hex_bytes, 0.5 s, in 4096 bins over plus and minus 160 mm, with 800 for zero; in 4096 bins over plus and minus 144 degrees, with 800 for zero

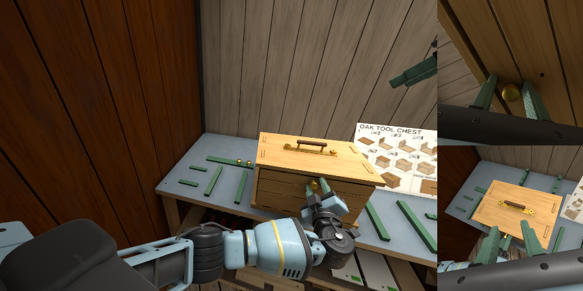R 401 69 387, -21 72 66, 95 0 30, 34. L 326 412 425, 27 -1 96, -58 80 17, 42. Base. Head 30 31. Camera 599, 0 51 86, 100 0 0

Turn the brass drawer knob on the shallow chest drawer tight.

800800800800800800B037F57FB8017FF7FE49B9D3800800800800800
